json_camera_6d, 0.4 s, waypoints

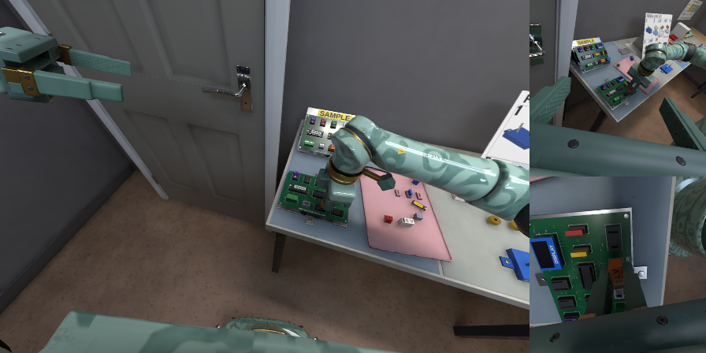R 165 68 519, 0 62 78, -16 77 -61, 14. L -212 -142 287, 88 -1 47, 37 62 -69, 110. Base. Camera 513, 0 -61 -79
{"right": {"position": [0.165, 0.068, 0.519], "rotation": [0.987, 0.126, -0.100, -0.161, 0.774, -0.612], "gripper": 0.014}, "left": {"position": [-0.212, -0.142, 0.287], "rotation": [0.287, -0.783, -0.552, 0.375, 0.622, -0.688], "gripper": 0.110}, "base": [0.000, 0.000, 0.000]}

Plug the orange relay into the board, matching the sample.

{"right": {"position": [0.153, 0.065, 0.526], "rotation": [0.951, 0.243, -0.190, -0.308, 0.752, -0.583], "gripper": 0.000}, "left": {"position": [-0.212, -0.141, 0.287], "rotation": [0.287, -0.783, -0.552, 0.375, 0.622, -0.688], "gripper": 0.110}, "base": [0.000, 0.000, 0.000]}
